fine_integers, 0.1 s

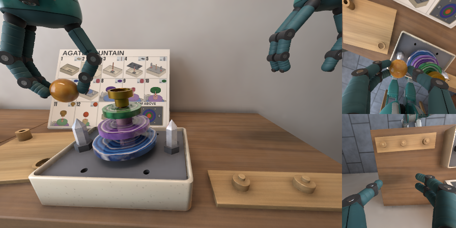R 425 -309 213, 1 -1 -100, 20 98 0, 70, tips 0 -44 146, 12 43 146, -12 43 147. L 442 130 177, 0 1 -100, 16 -99 -1, 33, tips 0 25 145, 12 -24 146, -12 -25 146. Base. Head -9 21. Camera 195 -14 210, 93 -14 -35, -15 -99 0
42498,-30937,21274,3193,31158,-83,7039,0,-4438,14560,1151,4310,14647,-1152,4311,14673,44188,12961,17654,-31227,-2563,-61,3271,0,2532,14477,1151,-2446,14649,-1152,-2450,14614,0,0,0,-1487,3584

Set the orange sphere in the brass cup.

42496,-30940,21283,3191,31153,-69,7078,0,-4397,14561,1152,4278,14647,-1151,4342,14670,43596,9005,20554,-31335,-106,-71,1772,0,1631,14198,1152,-1713,14469,-1152,-1728,14435,3,1,0,-1489,3578
